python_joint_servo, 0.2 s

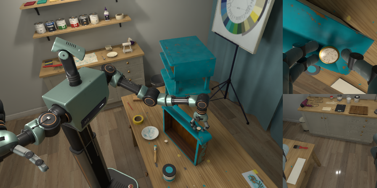R joints 64 101 120 -98 101 -46, 365 -518 861, 77 -39 -50, -47 -88 -4, 126, tips 0 -75 146, 12 74 147, -12 74 147. L joints 57 9 44 5 -102 166, 669 324 333, 0 0 -100, 99 -14 1, 34, tips 0 26 146, 12 -25 147, -12 -25 146. Torso joints 928. Camera 809 -561 1324, -41 67 -62, 88 47 -9
right.servo_j([1.113, 1.757, 2.087, -1.709, 1.767, -0.809])
right.gripper.move(0.126)
right.move_thumb(0.000, -0.075, 0.146)
right.move_index(0.012, 0.074, 0.147)
right.move_middle(-0.012, 0.074, 0.147)
left.servo_j([1.002, 0.156, 0.775, 0.092, -1.776, 2.890])
left.gripper.move(0.034)
left.move_thumb(0.000, 0.026, 0.146)
left.move_index(0.012, -0.025, 0.147)
left.move_middle(-0.012, -0.025, 0.146)
torso.move(0.928)

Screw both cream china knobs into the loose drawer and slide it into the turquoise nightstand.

right.servo_j([1.112, 1.758, 2.087, -1.708, 1.766, -0.808])
left.servo_j([1.001, 0.156, 0.778, 0.092, -1.779, 2.864])
left.gripper.move(0.025)
left.move_thumb(0.000, 0.021, 0.146)
left.move_index(0.012, -0.020, 0.147)
left.move_middle(-0.012, -0.021, 0.146)
